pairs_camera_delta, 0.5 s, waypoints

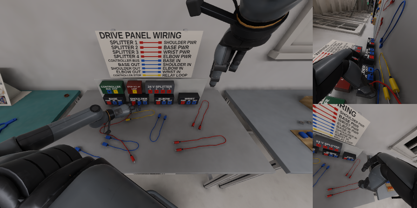R 168 -77 298, 0 72 69, 49 -60 63, 16, tips 17 24 124, 26 69 125, 6 44 75, -13 40 67. L -169 43 700, 21 -7 97, -90 37 22, 67, tips 17 10 123, 29 -104 124, 6 -44 75, -13 -40 66. Base. Head 30 44. Camera 597, 0 -72 -70

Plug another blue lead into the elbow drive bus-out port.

R: position x=+0 y=+0 z=+0 grip=-1 thumb thumb_x=+0 thumb_y=+0 thumb_z=+0 index index_x=+0 index_y=+0 index_z=+0 middle middle_x=+0 middle_y=+0 middle_z=+0 ring ring_x=+0 ring_y=+0 ring_z=+0 | L: position x=+10 y=+13 z=-13 rotation rx=+0.5 ry=+0.4 rz=+1.8 grip=-10 thumb thumb_x=+0 thumb_y=-6 thumb_z=+1 index index_x=-2 index_y=+13 index_z=+0 middle middle_x=+0 middle_y=+0 middle_z=-1 ring ring_x=+0 ring_y=+0 ring_z=+0 | base forward=+0 left=+0 turn_left=+0.0
